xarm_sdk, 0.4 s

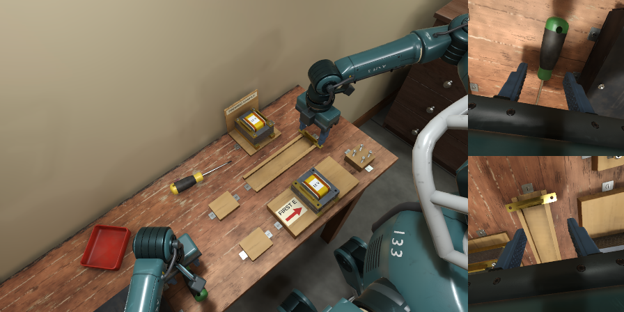R 452 -151 87, -1 1 -100, -100 1 1, 62. L 380 346 59, -1 -1 -100, 1 100 -2, 54. Base. Camera 143 298 787, 47 -28 -84, -61 -78 -9
right.set_servo_cartesian([452.1, -151.1, 87.4, 179.7, 0.3, -90.6])
right.set_gripper_position(479)
left.set_servo_cartesian([379.8, 346.0, 59.3, -179.1, -0.8, 179.4])
left.set_gripper_position(420)
base.move(0.0, 0.0, 0.0)

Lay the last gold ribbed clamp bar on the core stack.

right.set_servo_cartesian([477.8, -181.1, 56.6, 179.9, 0.1, -90.6])
left.set_servo_cartesian([379.9, 346.1, 59.3, -179.2, -0.8, 179.4])
base.move(-0.2, -0.1, 0.0)
